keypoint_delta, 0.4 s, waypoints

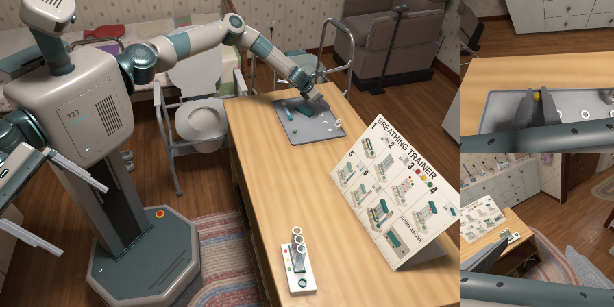R -328 529 379, 75 62 -24, -49 28 -82, 128. L 387 989 1307, 61 77 20, 31 0 -95, 18. Base. Camera 1780, -5 70 71, 100 7 0

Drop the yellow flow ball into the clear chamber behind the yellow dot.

R500500500499500500499500500 L499466500498501504501501495 B500500500
